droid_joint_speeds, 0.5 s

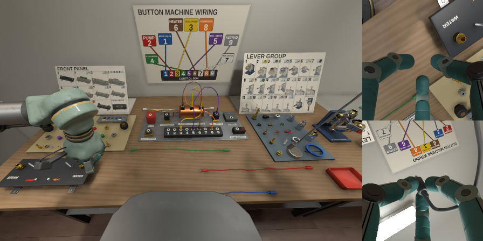R joints 25 108 24 93 -67 80 108, 385 -418 584, 79 51 -34, -8 64 76, 10, tips 0 -14 147, 11 5 148, -11 6 147. L joints 104 57 -95 139 -133 133 122, 330 307 150, 0 30 -96, 0 96 30, 25, tips 0 20 147, 17 -10 147, -18 -10 147. Torso joints 306. Base. Head 0 42. Camera 107 -1 547, 74 0 -68, 0 -100 0

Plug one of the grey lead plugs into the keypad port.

[0.05, -0.22, -0.11, 0.02, -0.03, 0.06, -0.01, 1.00, 0.000, 0.000, 0.000, 0.003, 0.002, 0.000, -0.003, 0.002, -0.001, 0.00, -0.01, 0.00, 0.00, 0.00, 0.00, 0.00, 0.83, 0.000, 0.000, 0.000, 0.000, 0.000, 0.000, 0.000, 0.000, 0.000, 0.000, 0.000, 0.000, 0.000, 0.00, 0.00]
